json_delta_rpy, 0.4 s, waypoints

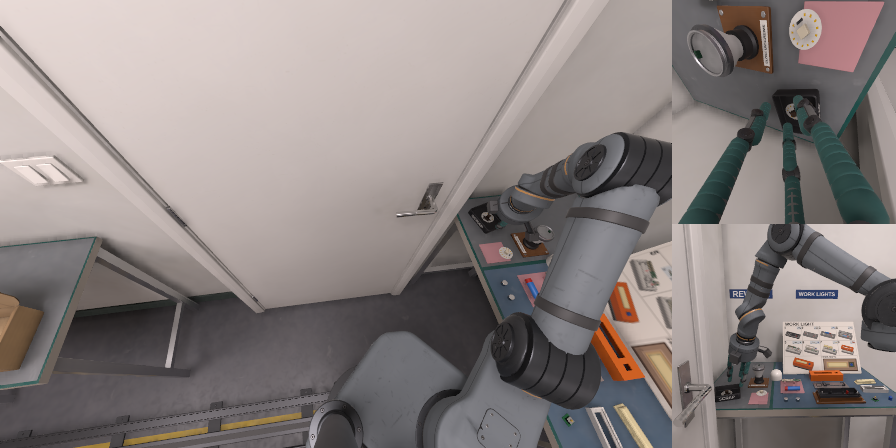R 704 90 69, 46 -6 -89, -89 -9 -46, 42. Base. Camera -8 213 793, 40 34 -85, 64 -77 0

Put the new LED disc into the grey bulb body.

{"arm": {"position": {"x": -15.8, "y": -19.0, "z": -0.7}, "rotation": {"roll": 9.5, "pitch": 7.8, "yaw": -22.3}}, "base": {"forward": -0.1, "left": 0.1, "turn_left": 0.0}}
